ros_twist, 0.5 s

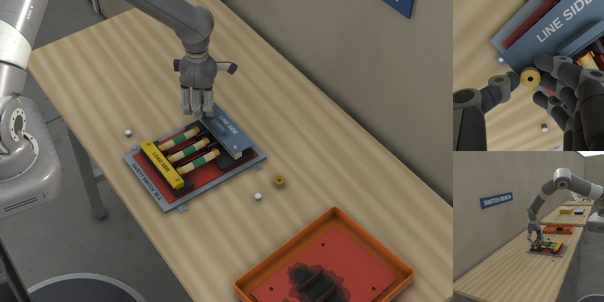R 583 173 956, 0 0 -100, -56 -83 0, 29, tips 0 -24 175, 30 16 176, 0 28 179, -30 18 176. Base. Camera 136 -1093 2293, 25 61 -75, 91 -42 -4

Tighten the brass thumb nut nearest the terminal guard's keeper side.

twist: {linear: {x: -0.005, y: 0.000, z: 0.001}, angular: {x: 0.00, y: 0.00, z: 2.24}}
gripper: {position: 0.037}
thumb: {thumb_x: 0.000, thumb_y: -0.011, thumb_z: 0.003}
index: {index_x: 0.000, index_y: 0.019, index_z: 0.004}
middle: {middle_x: 0.000, middle_y: 0.001, middle_z: 0.000}
ring: {ring_x: 0.000, ring_y: 0.017, ring_z: 0.004}
cmd_vel: {linear: {x: 0.000, y: 0.000}, angular: {z: 0.000}}
